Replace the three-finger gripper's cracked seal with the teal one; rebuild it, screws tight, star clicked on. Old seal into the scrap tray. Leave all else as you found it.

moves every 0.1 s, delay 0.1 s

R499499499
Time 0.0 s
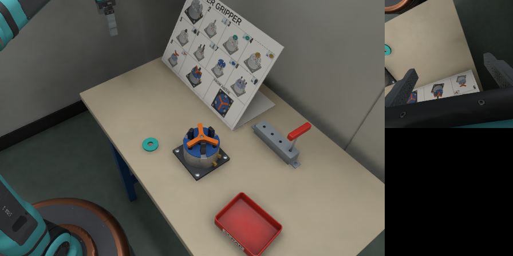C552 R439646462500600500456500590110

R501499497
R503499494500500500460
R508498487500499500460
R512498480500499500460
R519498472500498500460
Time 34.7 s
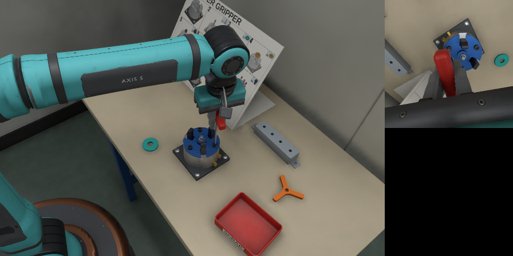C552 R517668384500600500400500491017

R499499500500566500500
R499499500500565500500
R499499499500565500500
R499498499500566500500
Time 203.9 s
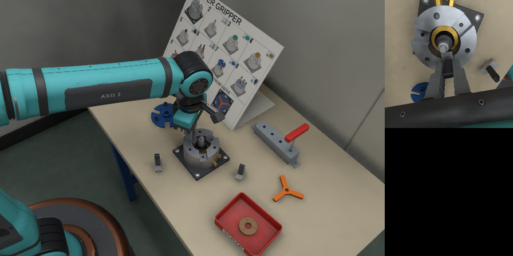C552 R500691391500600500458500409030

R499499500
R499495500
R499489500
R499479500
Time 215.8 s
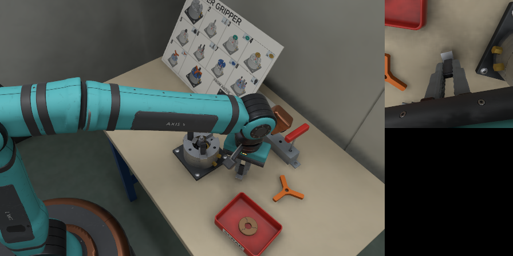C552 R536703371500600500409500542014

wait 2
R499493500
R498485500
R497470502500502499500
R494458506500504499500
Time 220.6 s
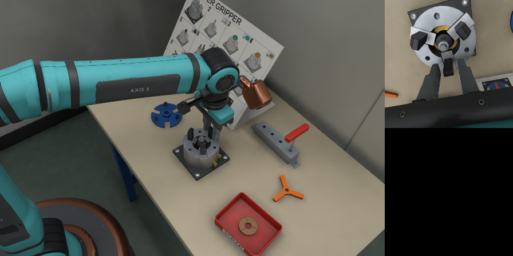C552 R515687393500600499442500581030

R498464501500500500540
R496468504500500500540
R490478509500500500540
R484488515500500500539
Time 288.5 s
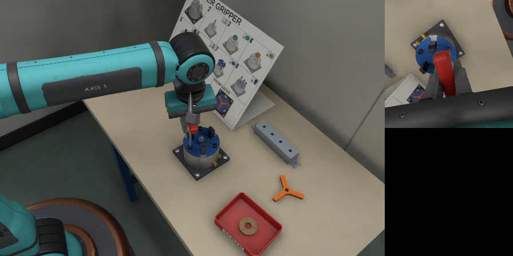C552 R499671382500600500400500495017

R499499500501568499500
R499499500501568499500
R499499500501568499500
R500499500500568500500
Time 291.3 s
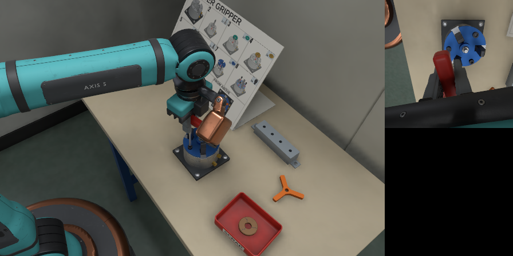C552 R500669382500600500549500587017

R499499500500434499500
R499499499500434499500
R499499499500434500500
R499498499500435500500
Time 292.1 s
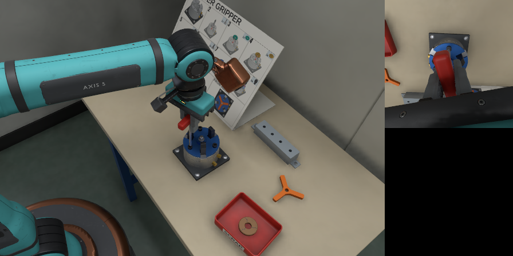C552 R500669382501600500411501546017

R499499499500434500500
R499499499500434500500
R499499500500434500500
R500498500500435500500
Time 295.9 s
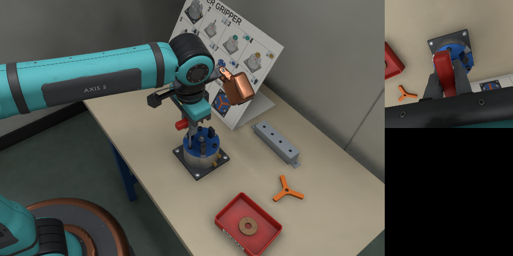C552 R499671382500600501464500593017

R499499500500568500500
R499499500500568500500
R499499500500568500500
R499499500500568501500
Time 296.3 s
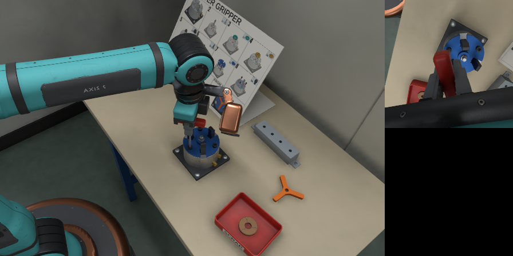C552 R499671382500600501545499589017

R499499500500568501500
R500499500500568501500
R499499500500568501500
R499499500500568501500
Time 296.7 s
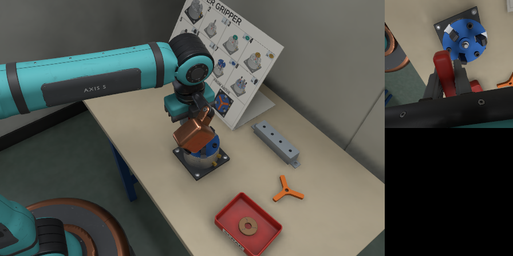C552 R499671382500600500596500527017

R499499500500568500500
R499499500501566500500
R499496500501547501500
R500493500501520501500
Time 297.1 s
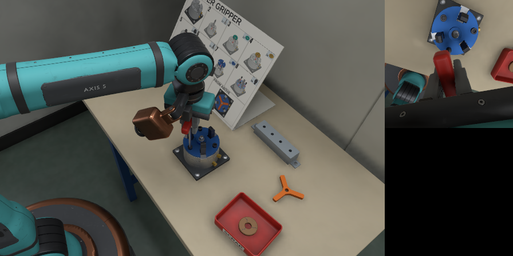C552 R499671382500600500588500452017

R499492500500486501500
R499494500500459500500
R499497500500442499500
R499498500500436499500
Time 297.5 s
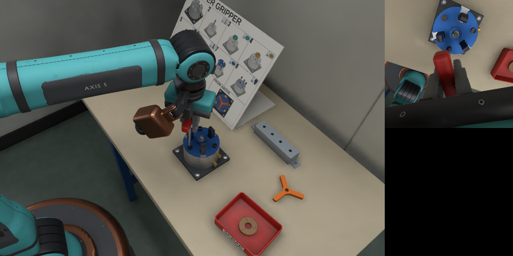C552 R500669382499600500599501485017

R499498499500435499500
R499498499500434499500
R499499499500434499500
R499499500500434499500
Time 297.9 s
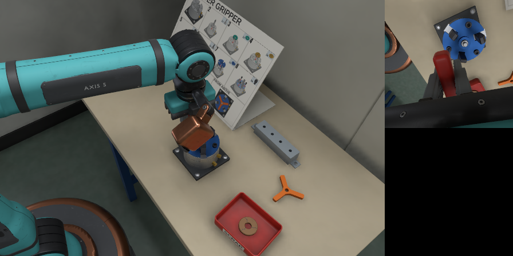C552 R500669382500600500579500561017

R499499500500434499500
R499498500500434499500
R499499499500434499500
R499499499500435500500
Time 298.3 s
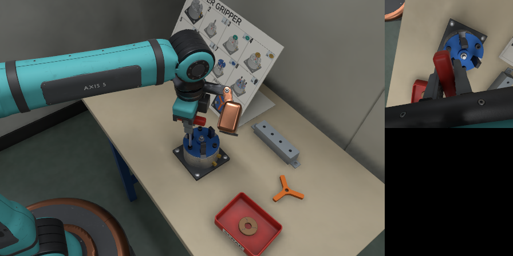C552 R500669382500600500511500599017

R499499499500435500500
R499499500500434500500
R499498500500434500500
R499498500500434500500
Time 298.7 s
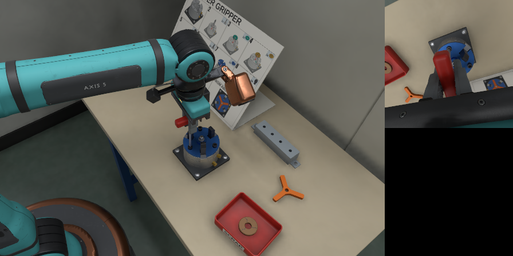C552 R499669382500600500436500577017

R499499499501434500500
R499499499501434500500
R499499499501434500500
R499499500500435500500
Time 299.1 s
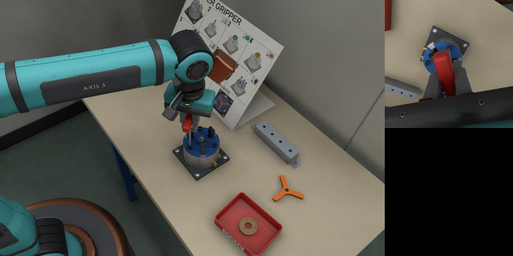C552 R499669382500600500400500507017

R499499500500435500500
R500499500500434500500
R500498500500434500500
R500499500500434500500
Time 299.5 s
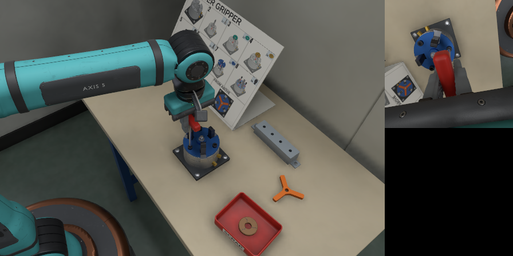C552 R500669382500600501426501433017

R499499499499434500500
R499499499499434500500
R499498500499444500500
R499498500500466500500
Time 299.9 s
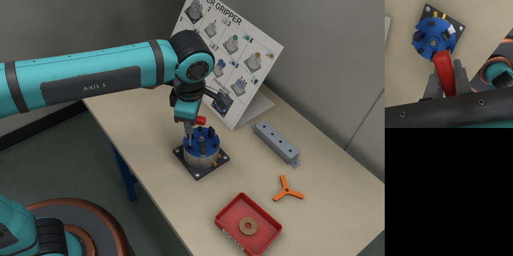C552 R500669382500600501494501400017

R499499500500486500500
hold
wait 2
R499500499
R499501499
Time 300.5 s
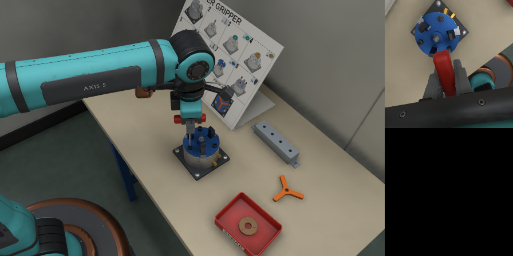C552 R500669382500600501507501400017

R499503499
R499504500500501500500
R499504500500507500500
R499502500500516500500
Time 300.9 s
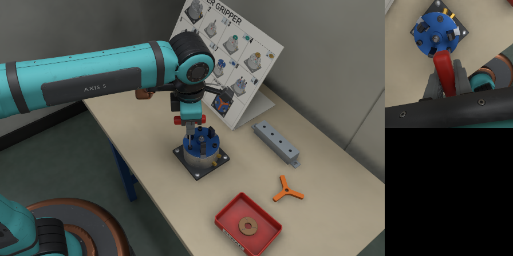C552 R500671382500600500506500400017

R499500500500535500500
R499499499500551500500
R499499499500562500500
R499499499501566500500
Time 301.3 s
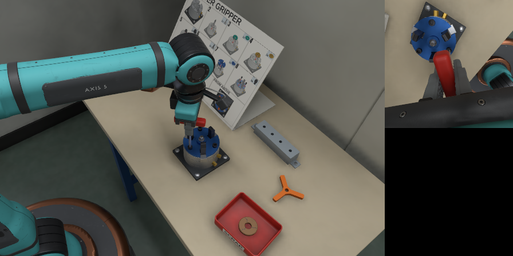C552 R500671382500600500462500407017

R499499499500567499500
R499499499500567499500
R499499500500567499500
R499499499500567500500
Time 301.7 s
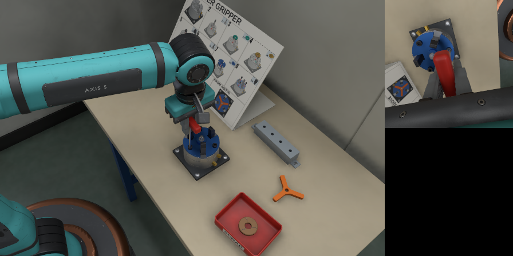C552 R499671382500600500407500464017

R499499499500567500500
R499499499500567500500
R499499500500567499500
R499499500499568499500
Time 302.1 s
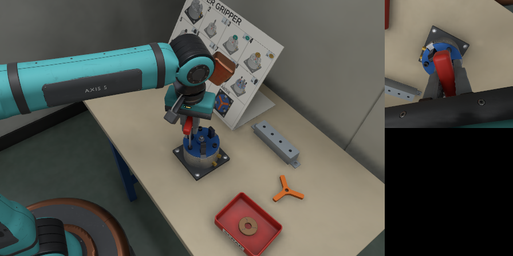C552 R500671382500600501410499544017

R499499500499567500500
R499499500499567500500
R499499500499567500500
R499499500499567499500
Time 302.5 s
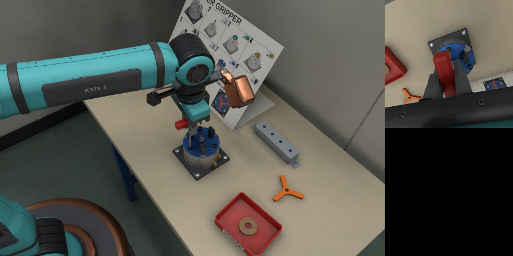C552 R499671382500600500471500596017

R499499499499567500500
R499499499499567500500
R499499499499567500500
R499499500499567500500
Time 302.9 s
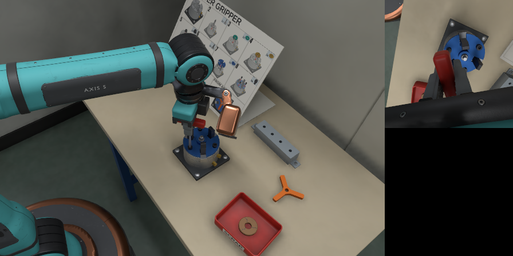C552 R499671382500600500550500586017

R499499499499567500500
R499499499500566500500
R499499499500562500500
R499499499500556500500
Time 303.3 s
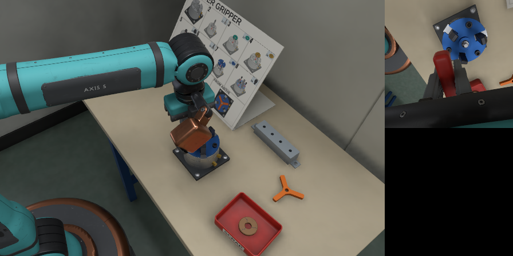C552 R499672382500600500597500523017

R499499500500546500500
R499499500500536500500
R499499499500523500500
hold
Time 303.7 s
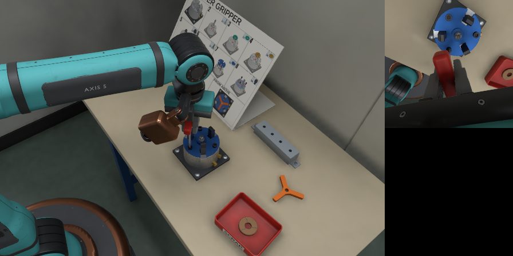C552 R499672382500600499596500472017

hold
R499499499500503500500
hold
R499499500500501500500
R499499500500493500500
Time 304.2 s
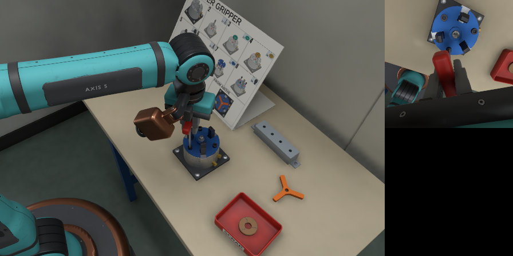C552 R499672382500600499595500468017

R499498500500484500500
R499495499500483500500
R499492499500488500500
R499486499500494500500
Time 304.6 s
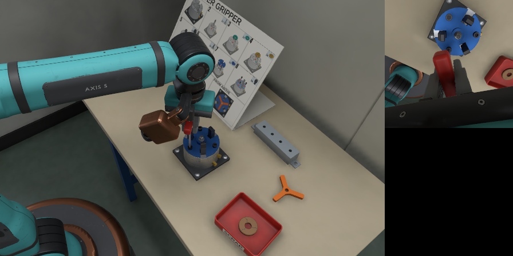C552 R499670382500600499599500484017

R499481500500496500500
R500472501500490500500
R500467502501481500500
R501472504500465500500
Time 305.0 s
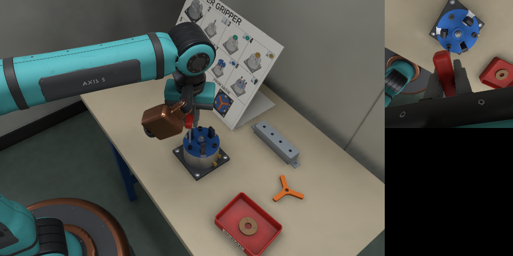C552 R500662382500600499600500495017

R501482505500452500500
R502492507500442500500
R503497507500437500500
R503498507500435499500
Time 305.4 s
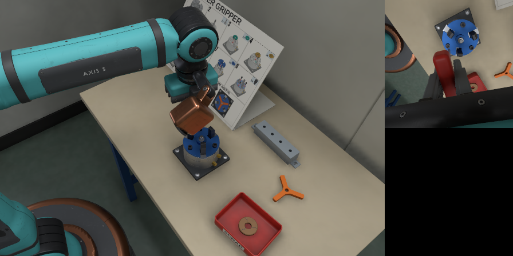C552 R501658385499600499582501557017

R503498507501434499500
R502498507501434500500
R502499507500435500500
R502499507500435500500
